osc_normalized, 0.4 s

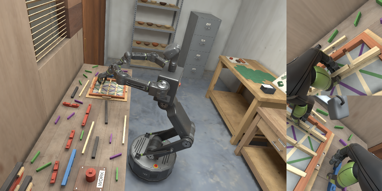R 597 -192 94, 0 0 -100, 95 30 0, 21, tips 15 29 124, 24 64 126, 7 65 125, -10 40 66, -21 39 60. L 650 6 50, 6 2 -100, -93 -36 -6, 8, tips 15 -33 124, 24 -56 126, 6 -57 125, -10 -43 56, -22 -42 51. Base. Camera -112 1401 984, 19 -82 -54, -94 -32 14

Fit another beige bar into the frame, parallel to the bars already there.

[0.000, 0.000, 0.000, 0.000, 0.000, 0.000, 0.56, 0.000, 0.000, 0.000, 0.000, 0.000, 0.000, 0.000, 0.000, 0.000, 0.000, 0.000, 0.000, 0.000, 0.000, 0.000, 0.002, 0.000, -0.021, 0.000, 0.000, 0.000, 1.00, 0.000, 0.000, 0.000, 0.000, 0.000, 0.000, 0.000, 0.000, 0.000, 0.000, 0.000, 0.000, 0.000, 0.000, 0.000, 0.000, 0.000, 0.000]
